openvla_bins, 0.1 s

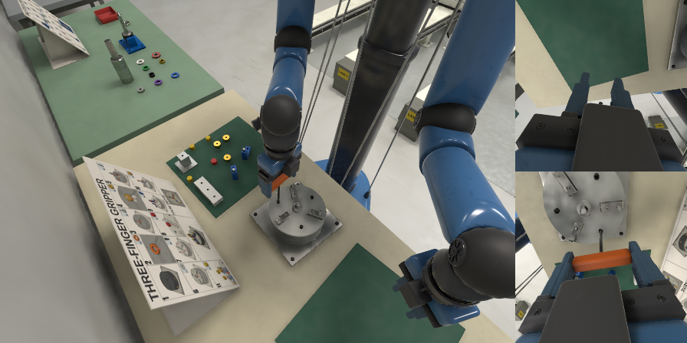R 54 25 681, 5 58 82, -73 58 -36, 79. L 271 229 484, 4 57 82, -26 -78 56, 35. Base. Camera 763, -5 -57 -82

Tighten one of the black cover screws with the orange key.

128 128 128 130 149 159 186 128 128 128 128 128 128 94 128 128 128
